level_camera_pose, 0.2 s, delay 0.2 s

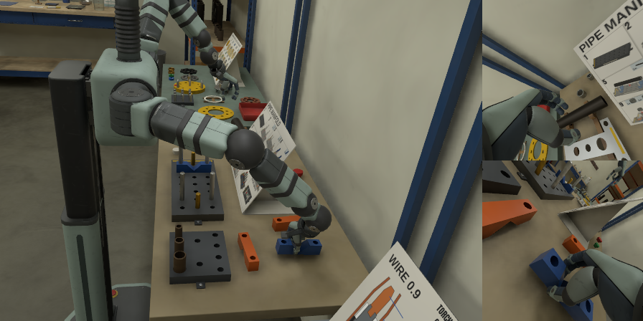R 222 782 962, 0 100 0, -17 0 99, 24, tips 12 20 104, 20 57 105, 5 57 105, -8 35 47. L -5 555 1617, 0 100 0, -83 0 -55, 37, tips 12 -14 104, 20 -65 105, 5 -64 105, -8 -34 55. Base. Camera 808, 4 46 89, 100 -8 0
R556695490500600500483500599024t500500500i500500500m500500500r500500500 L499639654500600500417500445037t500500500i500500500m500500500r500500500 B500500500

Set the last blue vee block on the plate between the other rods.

R548680495501600501483500599009t504530488i498485495m499484493r499501499 L499639654500600500417500445038m500499500r500500499
